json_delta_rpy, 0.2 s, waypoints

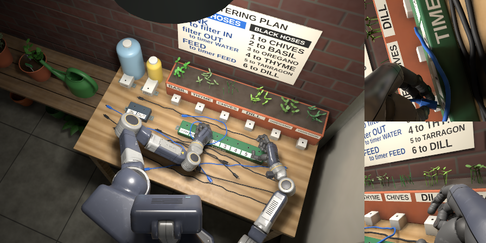R 585 -23 961, 1 86 -52, 87 24 42, 26, tips 16 19 106, 16 75 108, 7 43 74, -10 40 66, -21 39 59. L 525 237 907, 45 75 -48, -86 50 -3, 0, tips 9 -44 120, 24 -58 125, 5 -58 126, -10 -43 56, -22 -42 51. Base. Camera -24 -114 2372, 33 27 -91, 61 -79 -2

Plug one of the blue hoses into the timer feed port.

{"right": {"position": {"x": 0.4, "y": 0.9, "z": -0.1}, "rotation": {"roll": -0.1, "pitch": 0.0, "yaw": 0.0}, "thumb": {"thumb_x": -0.1, "thumb_y": 0.0, "thumb_z": 0.0}, "index": {"index_x": -0.1, "index_y": -0.3, "index_z": -0.8}, "middle": {"middle_x": 0.0, "middle_y": 0.1, "middle_z": -0.3}, "ring": {"ring_x": -0.1, "ring_y": 0.0, "ring_z": -0.1}, "little": {"little_x": 0.4, "little_y": 0.0, "little_z": 0.0}}, "left": {"position": {"x": -3.5, "y": 5.1, "z": -0.5}, "rotation": {"roll": 0.3, "pitch": 0.7, "yaw": 0.4}, "thumb": {"thumb_x": 16.0, "thumb_y": -24.0, "thumb_z": -12.0}, "index": {"index_x": -4.0, "index_y": 20.0, "index_z": -9.0}, "middle": {"middle_x": 0.0, "middle_y": 20.0, "middle_z": -12.0}, "ring": {"ring_x": -0.1, "ring_y": -0.1, "ring_z": -0.2}, "little": {"little_x": 0.4, "little_y": -0.1, "little_z": -0.1}}}
